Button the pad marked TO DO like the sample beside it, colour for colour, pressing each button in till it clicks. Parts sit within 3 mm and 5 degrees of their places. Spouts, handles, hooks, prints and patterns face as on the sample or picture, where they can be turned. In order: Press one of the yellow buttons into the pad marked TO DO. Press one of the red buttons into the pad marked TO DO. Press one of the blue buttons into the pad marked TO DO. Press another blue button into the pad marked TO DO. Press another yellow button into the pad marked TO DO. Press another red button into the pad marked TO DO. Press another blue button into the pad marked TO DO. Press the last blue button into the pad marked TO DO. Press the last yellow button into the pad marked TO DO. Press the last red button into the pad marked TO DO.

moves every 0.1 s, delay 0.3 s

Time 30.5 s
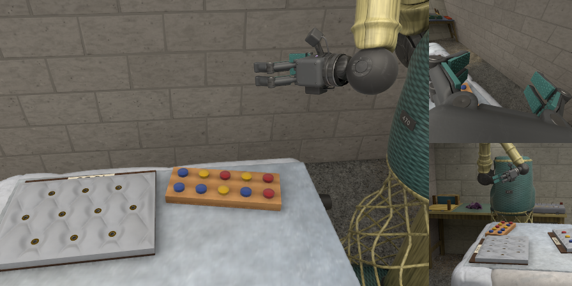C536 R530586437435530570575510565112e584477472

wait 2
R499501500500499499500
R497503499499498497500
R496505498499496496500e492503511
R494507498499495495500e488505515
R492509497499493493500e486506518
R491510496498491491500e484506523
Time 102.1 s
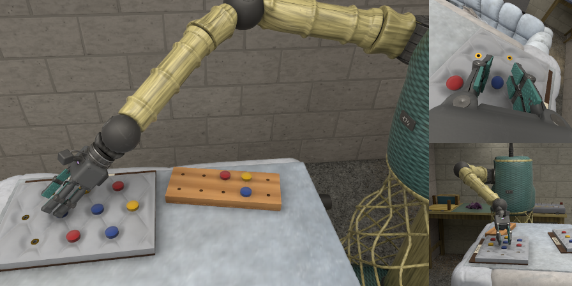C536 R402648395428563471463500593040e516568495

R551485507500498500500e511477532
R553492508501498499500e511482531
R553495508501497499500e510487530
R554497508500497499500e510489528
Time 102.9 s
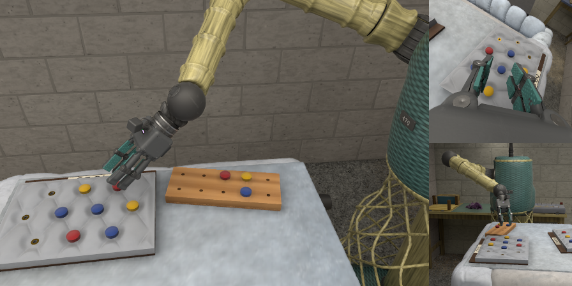C536 R443634402430564468458500591040e524550520

R554501508501497499500e509495519
R554502507501497499500e508496518
R554504507e506499515
R554506508500498500500e505501513
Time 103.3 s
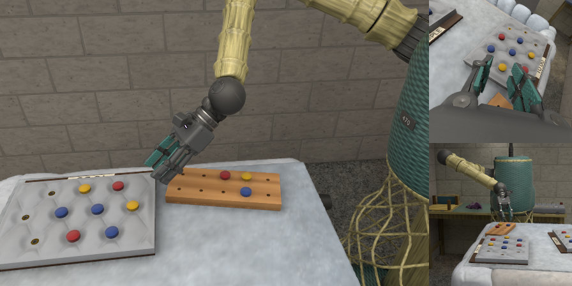C536 R466634406431564465455500589040e528547531

R554509508500497500500e504502511
R552512508e501506508
R550515507500498499500e498511505
R543517506e496513502
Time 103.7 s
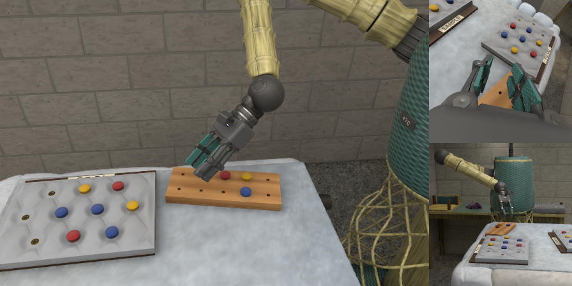C536 R490636409433564463452500587040e531547538

R534516505e496510498
R523512503e496509497
R514508501e497507498
R506504500e498503499
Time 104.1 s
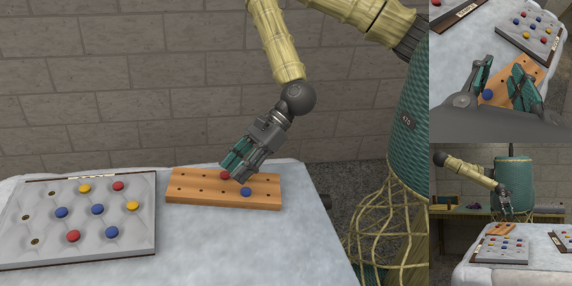C536 R510643413434564461450500586040e531551540

Re500499498
hold
hold
hold
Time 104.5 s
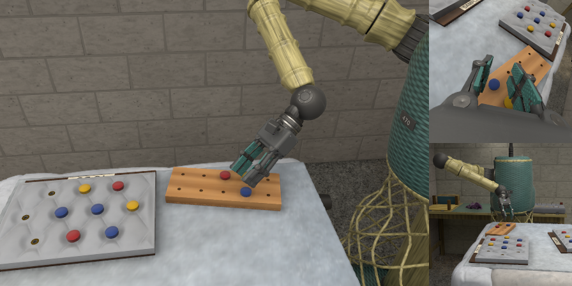C536 R515645413434564461450500586040e529554540

hold
R501507499501499500500
R501514498e494512498
R501517498
R500518499
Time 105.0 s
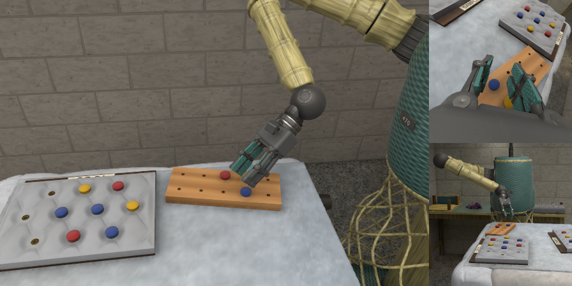C536 R515645413434565461450500586040e529553539

R500515500
R501510500
R501506500
R500503499
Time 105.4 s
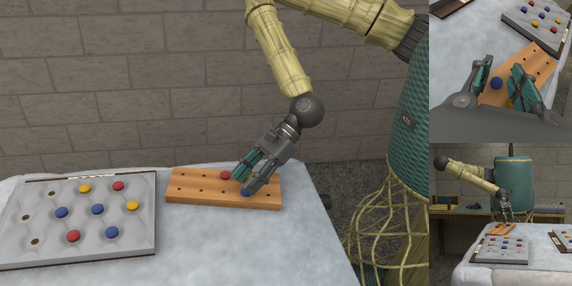C536 R515652413434565461449499586040e527558537

hold
R500500500
R500500500500500500460
hold
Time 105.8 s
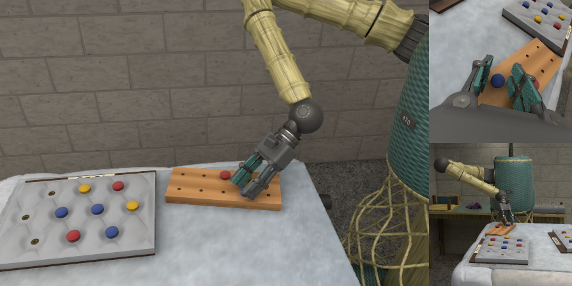C536 R516656413434565461449499586040e526561537

hold
hold
hold
hold
